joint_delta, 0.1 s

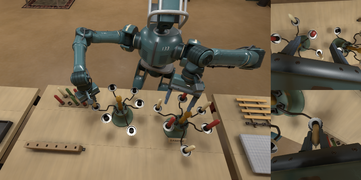R joints 116 34 -116 75 -67 86 -28, 549 -229 205, 1 0 -100, 90 -44 0, 19. L joints 137 43 -105 96 -74 89 52, 489 203 383, 42 0 -91, 1 -100 1, 85. Torso joints 337. Base. Camera 781 126 846, -52 -20 -83, -38 93 1

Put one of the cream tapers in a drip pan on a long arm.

R493499497502500495502515 L499498500497500500498500 B500500500
